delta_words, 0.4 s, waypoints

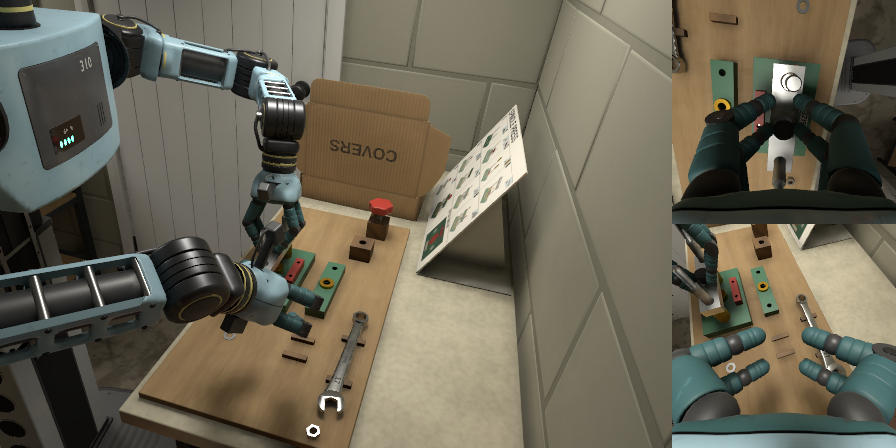R -33 451 520, 43 64 64, 83 0 -56, 30, tips 19 -23 109, 19 23 109, -19 23 109, -19 -23 109. L -80 484 710, -5 97 -25, -98 0 18, 17, tips 19 17 131, 19 -16 131, -19 -18 131, -19 18 131. Base. Camera 1443, 4 52 85, 100 -7 0

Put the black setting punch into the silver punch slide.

R right 0 open 1t500500501i500501500m500500500r500500500 L down 1 tipaway 0 open 31t500515500i500484500m500494497r500505497 B500500500
